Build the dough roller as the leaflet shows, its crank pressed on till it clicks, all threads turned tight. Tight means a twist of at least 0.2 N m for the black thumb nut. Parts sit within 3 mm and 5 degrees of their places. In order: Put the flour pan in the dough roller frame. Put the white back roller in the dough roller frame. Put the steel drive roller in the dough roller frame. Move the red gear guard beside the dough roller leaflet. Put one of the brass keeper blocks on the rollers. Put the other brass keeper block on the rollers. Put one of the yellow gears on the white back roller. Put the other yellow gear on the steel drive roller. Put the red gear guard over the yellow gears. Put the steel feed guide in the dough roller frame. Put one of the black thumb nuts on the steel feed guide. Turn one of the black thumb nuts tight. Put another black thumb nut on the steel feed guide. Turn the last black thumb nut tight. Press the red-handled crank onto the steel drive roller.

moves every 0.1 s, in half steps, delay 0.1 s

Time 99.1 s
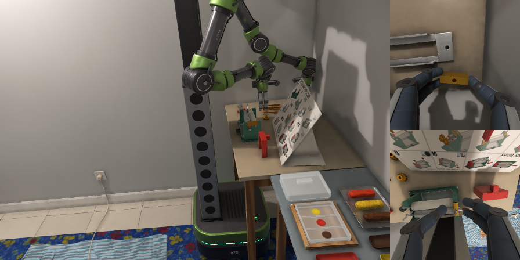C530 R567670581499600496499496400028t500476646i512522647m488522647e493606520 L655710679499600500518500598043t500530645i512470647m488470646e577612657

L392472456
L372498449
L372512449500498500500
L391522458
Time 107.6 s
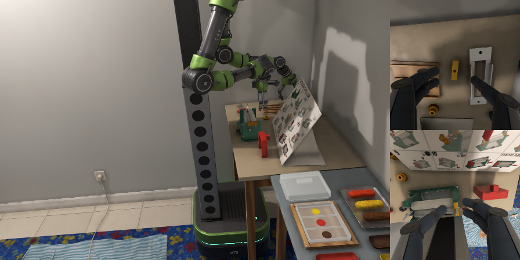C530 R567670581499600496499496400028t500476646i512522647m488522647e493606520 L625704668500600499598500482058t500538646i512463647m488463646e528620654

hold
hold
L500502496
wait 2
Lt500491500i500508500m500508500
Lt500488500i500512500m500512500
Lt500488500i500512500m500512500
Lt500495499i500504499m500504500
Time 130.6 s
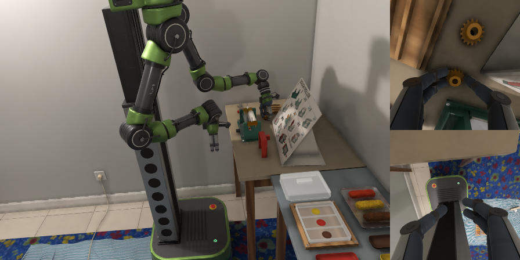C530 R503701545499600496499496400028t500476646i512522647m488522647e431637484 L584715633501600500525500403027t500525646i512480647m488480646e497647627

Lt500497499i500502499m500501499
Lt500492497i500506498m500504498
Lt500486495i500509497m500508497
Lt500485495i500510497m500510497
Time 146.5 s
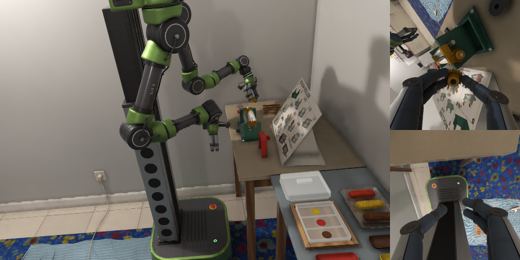C530 R503701546499600496499496400028t500476646i512522647m488522647e431637484 L563684633499549413560570539023t500520644i512480646m488479646e482650627

L438586499457478509500
L460580497472486504500
L480554497
L490530499
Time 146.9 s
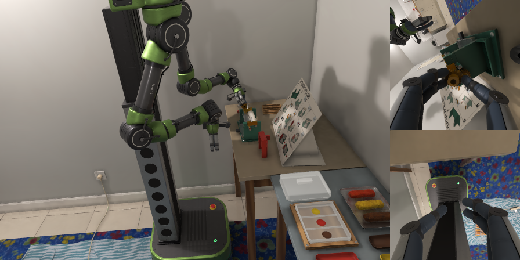C530 R503701546499600496499496400028t500476646i512522647m488522647e431637484 L551694633510523403549583525023t500520644i512480646m488479646e476650624

hold
hold
hold
hold
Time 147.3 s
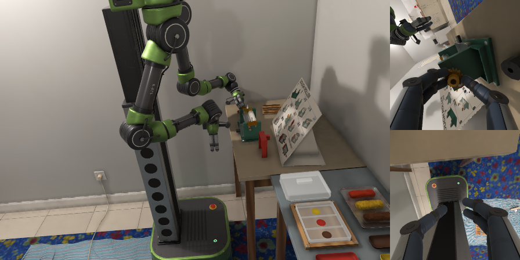C530 R503701546499600496499496400028t500476646i512522647m488522647e431637484 L550697633511521403549584524023t500520644i512480646m488479646e476650624

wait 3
L500504498496502500500
L502504496492504501500
L502506496490508501500
L502506494490508499500
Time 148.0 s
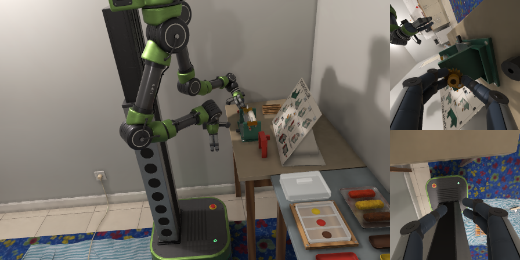C530 R503701546499600496499496400028t500476646i512522647m488522647e431637484 L550697633510519402549585521023t500520644i512480646m488479646e477650625

L502506494490508499500
L502506494490508499500
L502504494490508501500
L502504494490508501500
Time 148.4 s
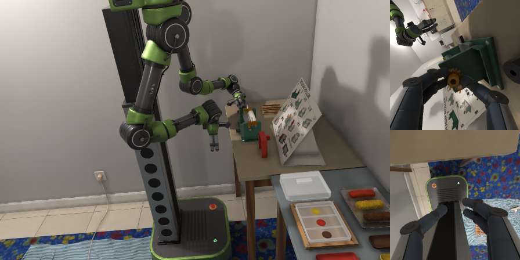C530 R503701546499600496499496400028t500476646i512522647m488522647e431637484 L551698632506513401550585514023t500520644i512480646m488479646e480650627

L502504494490506501500
L502504494490506501500
L500504494492506501500
L499504492492506499500
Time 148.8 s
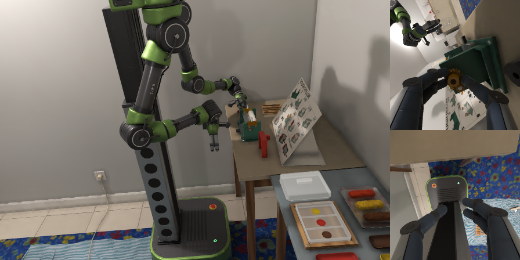C530 R503701546499600496499496400028t500476646i512522647m488522647e431637484 L551698631502507400550586507023t500520644i512480646m488479646e482650630

L499504492492504499500t500489497i500512496m500511497
L499504492492504501500
L500504494494504500500
L502502494494504500500
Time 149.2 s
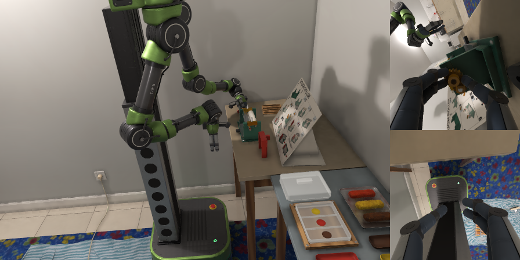C530 R503701546499600496499496400028t500476646i512522647m488522647e431637484 L551698630499503400550586502023t500520645i512480646m488480646e484649631

L501502492494504500500
L501502492494504500500
hold
hold
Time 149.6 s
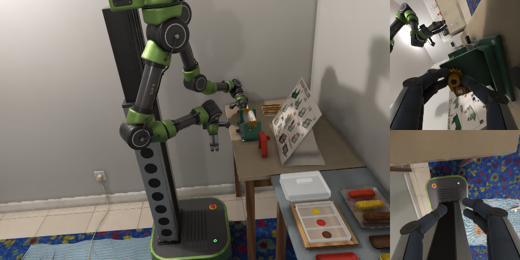C530 R503701546499600496499496400028t500476646i512522647m488522647e431637484 L551698629497499400550587498023t500520645i512480646m488480646e486649632

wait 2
L499502492
L499502486
L499502482
L499502482
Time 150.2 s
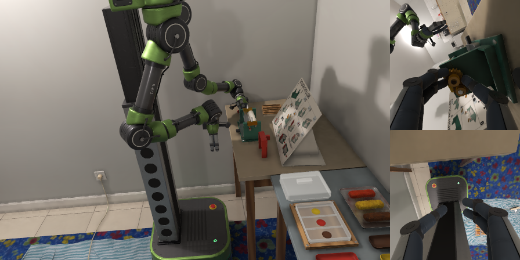C530 R503701546499600496499496400028t500476646i512522647m488522647e431637484 L551698628496499400550587497023t500520645i512480646m488480646e486649632

hold
hold
hold
hold
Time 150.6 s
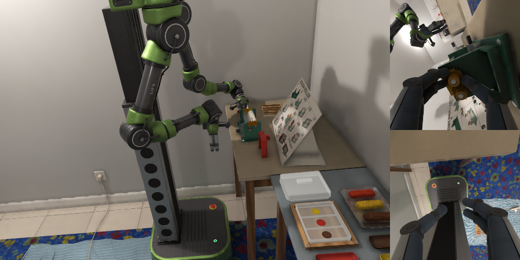C530 R503701546499600496499496400028t500476646i512522647m488522647e431637484 L551698626496499400550587497024t500521645i512480646m488480646e485649631

Lt500494498i500505498m500505498
Lt500501500i500501500m500501500
Lt500502500i500499500m500499500
Lt500503500i500497500m500497500
Lt500503500i500496500m500496500
Lt500505500i500495500m500494500
Lm500496500
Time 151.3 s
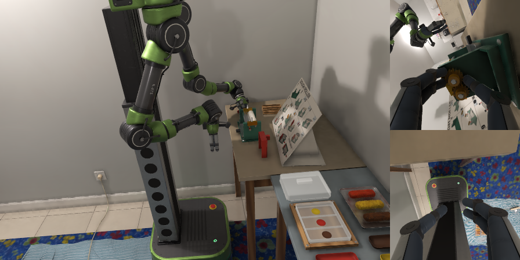C530 R503701546499600496499496400028t500476646i512522647m488522647e431637484 L551699626496499400550587497030t500524645i512476646m488476646e485649631

Lt500504500
Lt500503500
Lt500503500i500499500
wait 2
Lt500500501
hold
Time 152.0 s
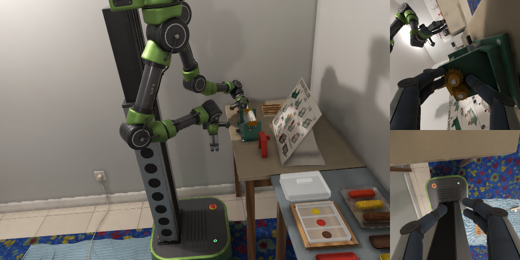C530 R503701546499600496499496400028t500476646i512522647m488522647e431637484 L551699626496499400550587497039t500530646i512473646m488473646e485649631

Lt500499500
Lt500499500
hold
Lt500499500
L498500506504496500500t500509500i500491500m500491500
L497500520514492499500t500520499i500483500m500483500
L500496530526482500500t500527499i500476500m500476500
L505490534534470505500t500525500i500474500m500474500
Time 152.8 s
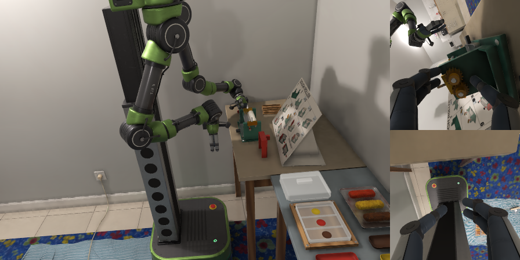C530 R503701546499600496499496400028t500476646i512522647m488522647e431637484 L551698628499503400550586502062t500542646i512462647m488462647e484649630

L526472524525460516500t500515500
L555450510504456530500
L582430492483456537500
L595416477469460540500
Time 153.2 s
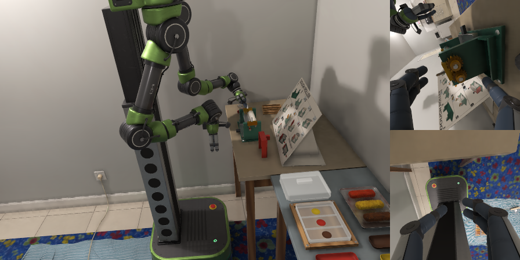C530 R503701546499600496499496400028t500476646i512522647m488522647e431637484 L556694631518515403539590521103t500561646i512441647m488441647e478650625

L593406461463462541500
L580398444461464543500
L565398425462460549500
L547406410464454557500
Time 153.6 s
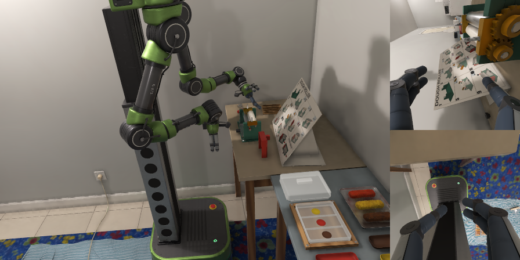C530 R503701546499600496499496400028t500476646i512522647m488522647e431637484 L571678625536503407514599509104t500561645i512440647m488440647e479650626

L531426403471448562500
L515450407477442568500
L503472412485438569500
L496486416489436571500
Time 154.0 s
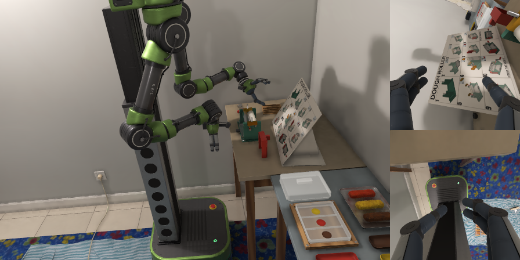C530 R503701546499600496499496400028t500476646i512522647m488522647e431637484 L577667610560507420479597493104t500561645i512440647m488440647e471650620

L494494420493434571500
L492500422495434571500
L492504424497434572500
L490510425499434572500
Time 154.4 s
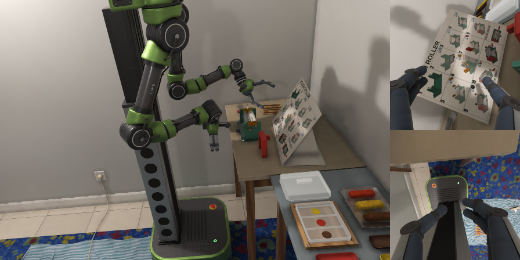C530 R503701546499600496499496400028t500476646i512522647m488522647e431637484 L577666598577532445448582477104t500561645i512440647m488440647e460650618

L491514426501434572500
L491518426503436572500
L491522426503436572500
L491524426503436574500
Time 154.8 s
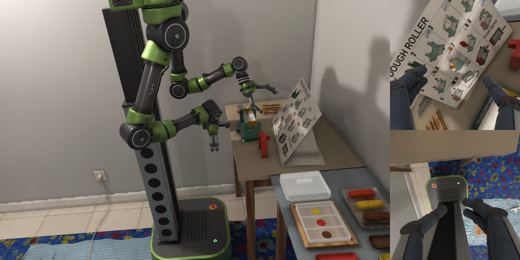C530 R503701546499600496499496400028t500476646i512522647m488522647e431637484 L576669586573563472432559456104t500561645i512440647m488440647e464650621

L491524426503436574500
L491524426505436574500
L491524426505436574500
L493524428505436574500
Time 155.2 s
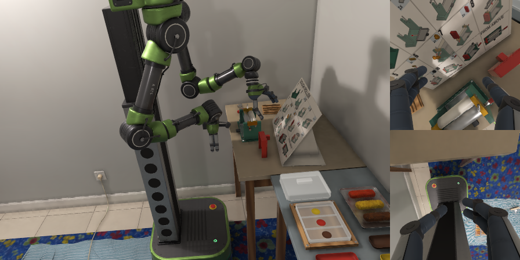C530 R503701546499600496499496400028t500476646i512522647m488522647e431637484 L574673575547588496434533433104t500561645i512440647m488440647e481650618

L493524428503436574500
R498502500 L493524430503436574500
L493524430503436574500
L493526430505438574500
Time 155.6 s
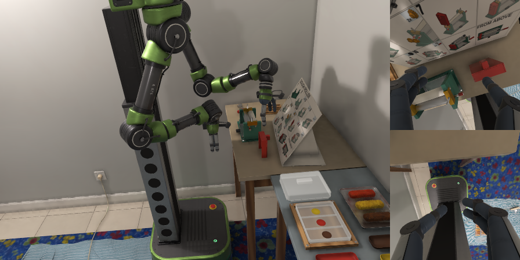C530 R503701545499600496499496400028t500476646i512522647m488522647e431637484 L572677564507599509453511413104t500561645i512440647m488440647e499646609

L493530432505438574500
L491536434505440572500
L492542440503446564500
L490546453500456552500
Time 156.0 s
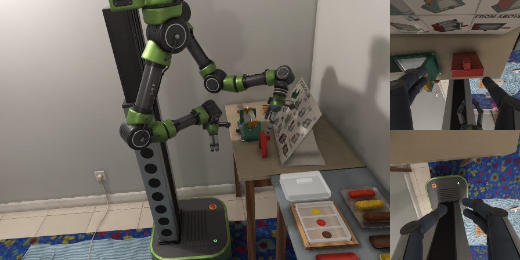C530 R503701545499600496499496400028t500476646i512522647m488522647e431637484 L570682553465593508482501402104t500561645i512440647m488440647e513639602

L494540468499468536500
L495526482
hold
L498506498
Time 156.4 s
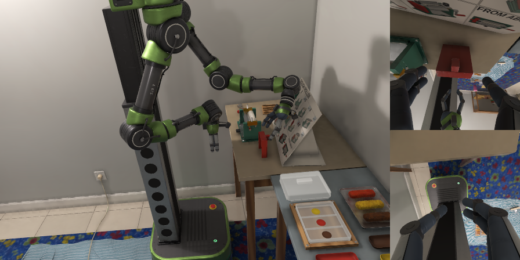C530 R503701545499600496499496400028t500476646i512522647m488522647e431637484 L569687547446584500499500400104t500561645i512440647m488440647e520635600

hold
hold
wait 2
L490516503
L482530505502500500500
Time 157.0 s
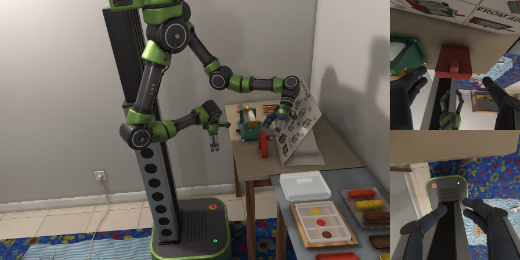C530 R503701545499600496499496400028t500476646i512522647m488522647e431637484 L569688547446584500500499400104t500561645i512440647m488440647e520635600

L476540506
L476540506
L476536504
L480530501
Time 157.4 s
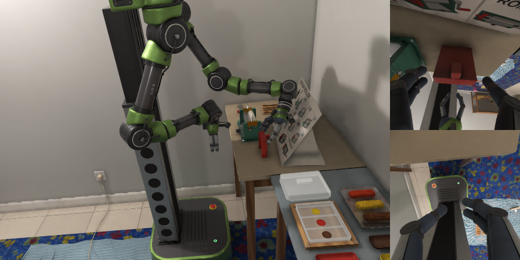C530 R503701545499600496499496400028t500476646i512522647m488522647e431637484 L566693548446584500500500400104t500561645i512440647m488440647e518636600

L484522501
hold
hold
hold
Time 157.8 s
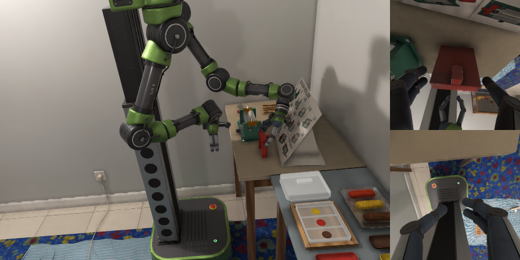C530 R503701545499600496499496400028t500476646i512522647m488522647e431637484 L563697548446584500500500400104t500561645i512440647m488440647e516637601

hold
Lt500495500i500505500m500505500
hold
Lt500495500i500505500m500505500
Lt500495500i500505500m500505500
Lt500495500i500505500m500505500
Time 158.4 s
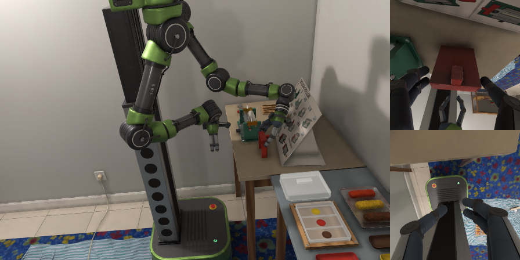C530 R503701545499600496499496400028t500476646i512522647m488522647e431637484 L563697548446584500500500400094t500556645i512445647m488445647e516638601

Lt500495500i500505500m500505500
Lt500495500i500505500m500505500
Lt500495500i500505500m500505500
Lt500495500i500505500m500505500
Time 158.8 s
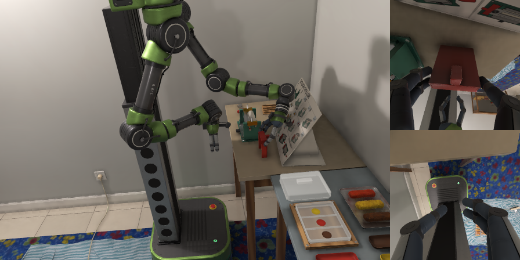C530 R503701545499600496499496400028t500476646i512522647m488522647e431637484 L563697548446584500500500400082t500550645i512451647m488451647e516638601

Li500503500m500503500
Lt500487500i500509500m500509500
Lt500478498i500516499m500516499
Lt500476497i500519499m500519499
Lt500476497i500521499m500521499
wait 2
L498484500
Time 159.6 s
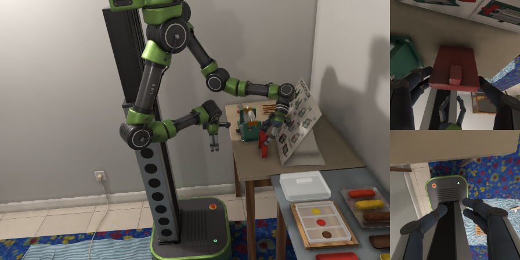C530 R503701545499600496499496400028t500476646i512522647m488522647e431637484 L563697548446584500500500400078t500547645i512452647m488452647e516638601

L500464504
L514444523498496496500
L528432548495488490500
L542428577493482484500
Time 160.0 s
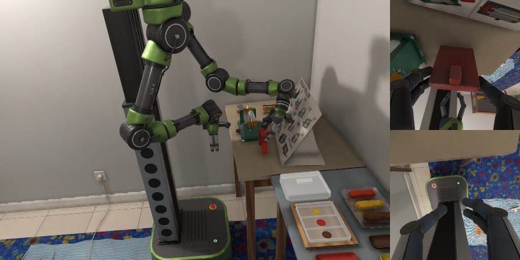C530 R503701545499600496499496400028t500476646i512522647m488522647e431637484 L565691550447585499501500400078t500547645i512452647m488452647e515638601

L547426599493476480500
L546430613492474479500
L541434621496470478500
L532444630501466480500
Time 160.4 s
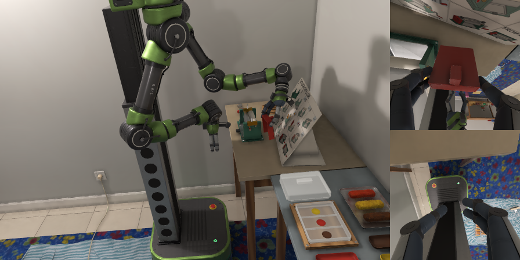C530 R503701545499600496499496400028t500476646i512522647m488522647e431637484 L573679565457590489513494401078t500547645i512452647m488452647e512641609

L522452637505460484500
L512462641507456487500
L507466642509452489500
L501472644511450491500
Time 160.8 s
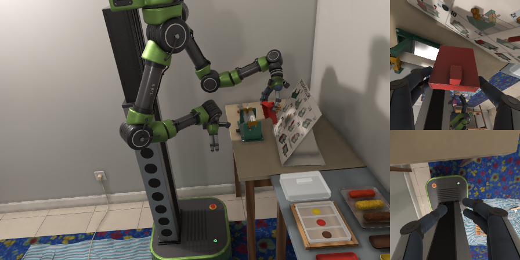C530 R503701545499600496499496400028t500476646i512522647m488522647e431637484 L577672586468593482534494406078t500547645i512452647m488452647e507644617

L495476643512448493500
L487484643512446497500
L474492642512440501500
L458508635509434507500
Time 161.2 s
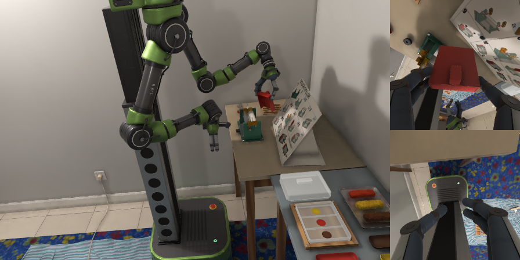C530 R503701546499600496499496400028t500476646i512522647m488522647e431637484 L577668609477595480560497420078t500547645i512452647m488452647e500646623

L439526627503426512500
L424552608491420515500
L414572589483416513500
L414586561473416510500
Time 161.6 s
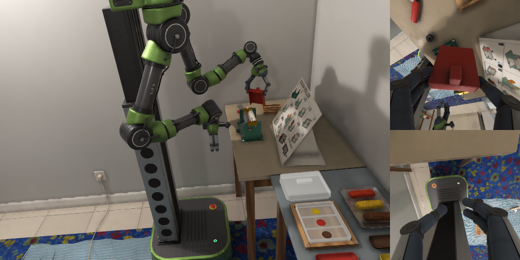C530 R503701546499600496499496400028t500476646i512522647m488522647e431637484 L568672628482594471587502450078t500547645i512452647m488452647e489649626

L423590538468422506500
L441580518470434502500
L458562507476450500500
L478538500484470499500
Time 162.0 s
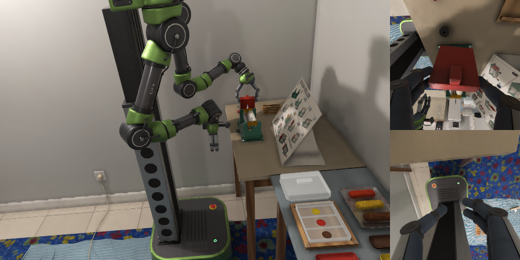C530 R503701546499600496499496400028t500476646i512522647m488522647e431637484 L557685635495587450599500490078t500547645i512452647m488452647e471650620

hold
L496508498
hold
hold
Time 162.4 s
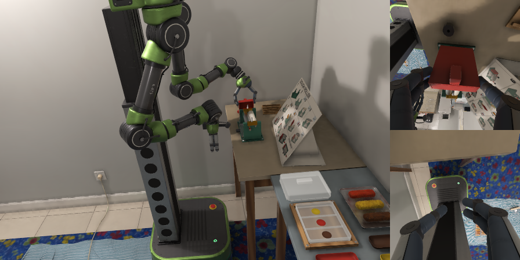C530 R503701546499600496499496400028t500476646i512522647m488522647e431637484 L555688634500584445600500499078t500547645i512452647m488452647e466650616

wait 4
L501506488502500502500
L504510476
L503510464
L501508460
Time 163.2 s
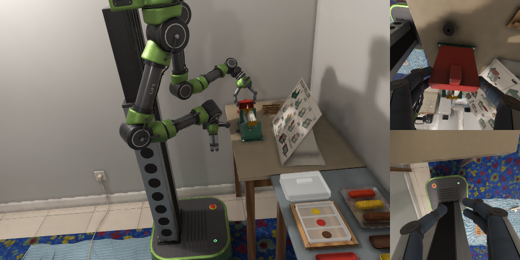C530 R503701546499600496499496400028t500476646i512522647m488522647e431637484 L555689633499584446600500499078t500547645i512452647m488452647e466650616

L499510466
L498514474
L499518484
L499520492
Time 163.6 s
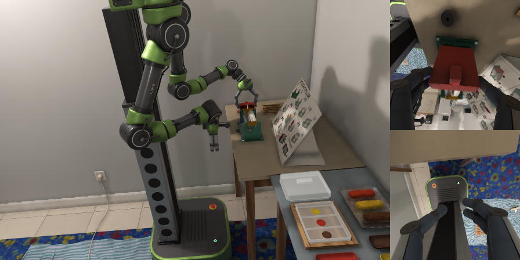C530 R503701546499600496499496400028t500476646i512522647m488522647e431637484 L555690627499585447600501499078t500547645i512452647m488452647e463650615

hold
hold
hold
hold
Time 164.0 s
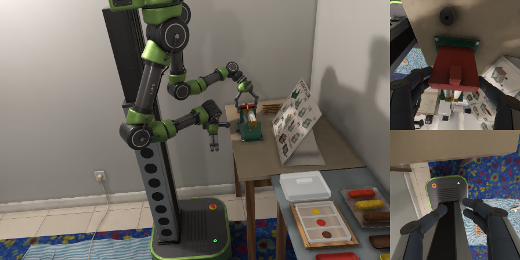C530 R503701546499600496499496400028t500476646i512522647m488522647e431637484 L555693627499584446600501499078t500547645i512452647m488452647e463650615

L498504502498500500500
L498504504496500500500
L498508506
L500512504496500500500
L500514502500500500500
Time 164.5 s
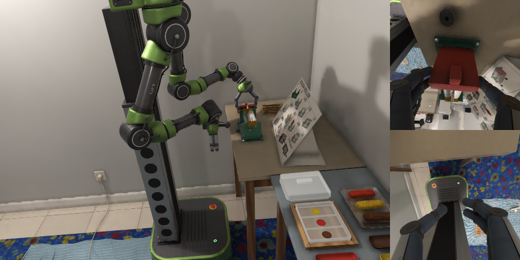C530 R503701546499600496499496400028t500476646i512522647m488522647e431637484 L555693627499584445600501499078t500547645i512452647m488452647e463650615

L500512498
L500510498
L498506498502500500500
hold
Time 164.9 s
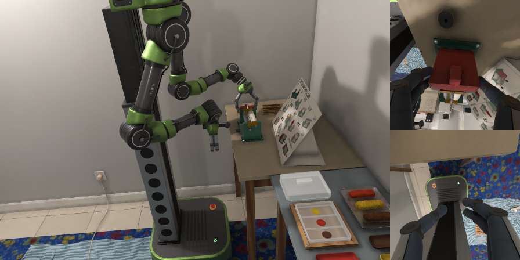C530 R503701546499600496499496400028t500476646i512522647m488522647e431637484 L555695627499583445600501499078t500547645i512452647m488452647e464650615

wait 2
Lt500488500i500510500m500511500
Lt500501500i500500501m500500501
Lt500501500i500499500m500499500
Lt500502500i500497500m500497500
Lt500503500i500497500m500496500
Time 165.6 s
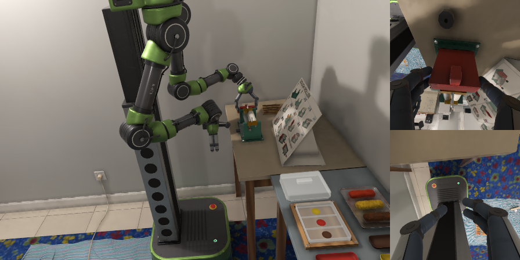C530 R503701546499600496499496400028t500476646i512522647m488522647e431637484 L555695627499584445600501499082t500549645i512450647m488450647e463650615

Lt500509500i500493500m500492500
Lm500494500
hold
Lt500502500
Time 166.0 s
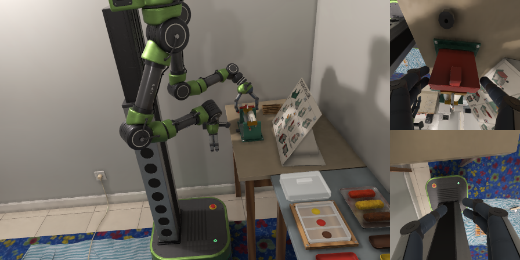C530 R503701546499600496499496400028t500476646i512522647m488522647e431637484 L555695627499584446600501499096t500557645i512444647m488443647e463650615

hold
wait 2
L501480512
L504460528
L525444544504504498500
